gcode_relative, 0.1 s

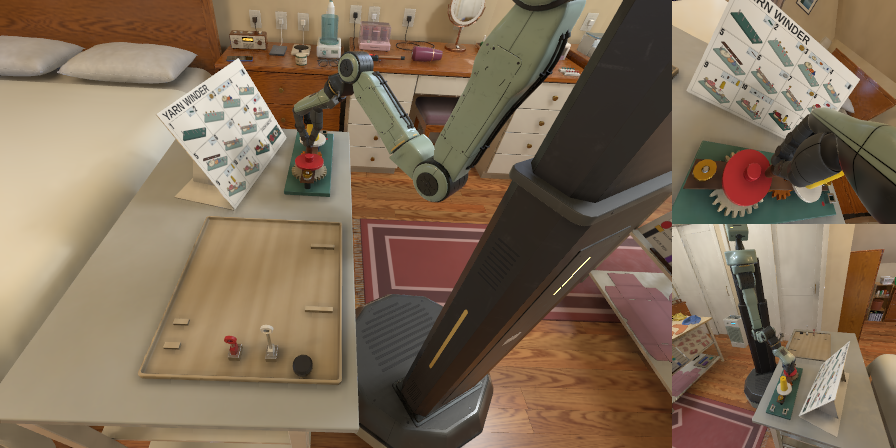R 527 184 121, 1 0 -100, 80 60 1, 0, tips 19 50 148, 31 60 150, 8 62 149, -13 49 75. Base. Camera -282 526 630, 62 -35 -70, -45 -89 5

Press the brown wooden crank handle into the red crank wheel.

G91 G1 X0.2 Y-0.1 Z-1.9
